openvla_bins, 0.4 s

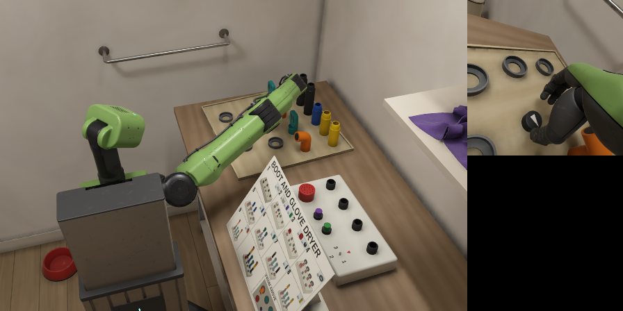R 118 -141 1845, -1 71 71, -84 -39 38, 50, tips 15 14 124, 23 79 125, 6 80 126, -10 40 66. Base. Camera 1187, -2 -75 -67

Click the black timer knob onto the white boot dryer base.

128 135 136 127 133 130 118 128 131 128 128 125 128 128 124 127 128 128 128 128 128 128
